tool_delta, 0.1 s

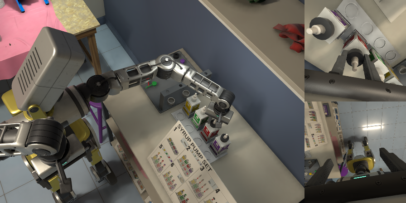R -192 716 233, 0 100 0, -79 0 -62, 110. L 341 1147 612, 0 100 -1, -87 0 49, 37. Base. Camera 1302, 3 84 54, 100 -4 0

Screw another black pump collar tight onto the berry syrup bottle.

R500499500 L499500501500499531464 B500500500
